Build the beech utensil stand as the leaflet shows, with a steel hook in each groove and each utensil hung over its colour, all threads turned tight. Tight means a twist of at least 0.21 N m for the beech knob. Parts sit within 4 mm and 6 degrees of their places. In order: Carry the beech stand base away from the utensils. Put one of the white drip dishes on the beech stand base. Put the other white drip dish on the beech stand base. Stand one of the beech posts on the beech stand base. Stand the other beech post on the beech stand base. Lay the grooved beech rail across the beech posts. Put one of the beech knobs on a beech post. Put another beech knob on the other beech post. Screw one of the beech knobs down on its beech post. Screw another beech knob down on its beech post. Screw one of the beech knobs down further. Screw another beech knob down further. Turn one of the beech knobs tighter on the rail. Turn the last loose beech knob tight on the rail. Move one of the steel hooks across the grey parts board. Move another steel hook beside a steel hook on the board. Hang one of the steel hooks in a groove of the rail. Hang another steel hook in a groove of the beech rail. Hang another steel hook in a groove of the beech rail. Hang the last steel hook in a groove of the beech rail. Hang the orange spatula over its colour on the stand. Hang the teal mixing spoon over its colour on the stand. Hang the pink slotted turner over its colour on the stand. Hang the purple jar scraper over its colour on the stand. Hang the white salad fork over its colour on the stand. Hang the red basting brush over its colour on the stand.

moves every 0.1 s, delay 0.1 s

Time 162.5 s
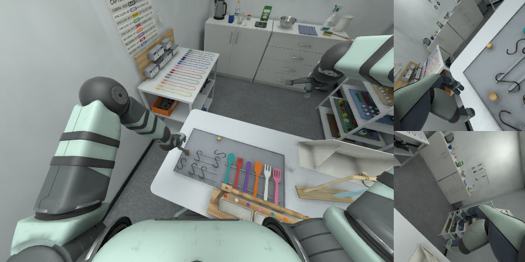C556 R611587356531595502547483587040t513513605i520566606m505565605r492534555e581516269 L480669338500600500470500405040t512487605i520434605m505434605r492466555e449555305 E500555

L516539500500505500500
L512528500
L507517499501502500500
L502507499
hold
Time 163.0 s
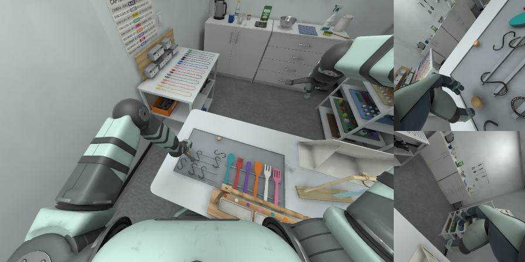C556 R611587356531595502547483587040t513513605i520566606m505565605r492534555e581516269 L486683338499600500465500406040t512487605i520434605m505434605r492466555e454569307 E500555

hold
hold
hold
L500505499
L500512499499500499500
L500521499
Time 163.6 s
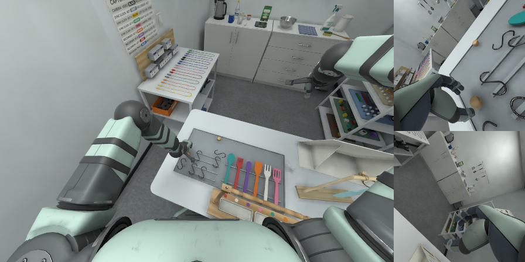C556 R611587356531595502547483587040t513513605i520566606m505565605r492534555e581516269 L486686338500600500465500406040t512487605i520434605m505434605r492466555e454571307 E500555

L499525500
L500521499
L499514499
L499507499
hold
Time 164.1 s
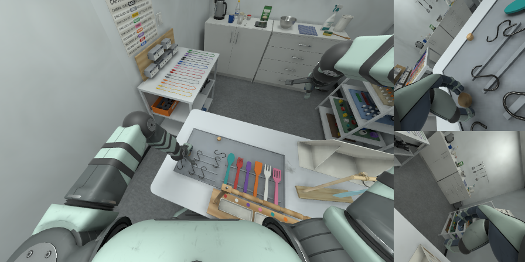C556 R611587356531595502547483587040t513513605i520566606m505565605r492534555e581516269 L487695338500600499465499406040t512487605i520434605m505434605r492466555e455580307 E500555

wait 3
Lt500497500i500502500m500502500
Lt500494500i500505500m500505500
Li500505500
Lt500494500i500506500m500505500
Lt500495500i500506500m500505500
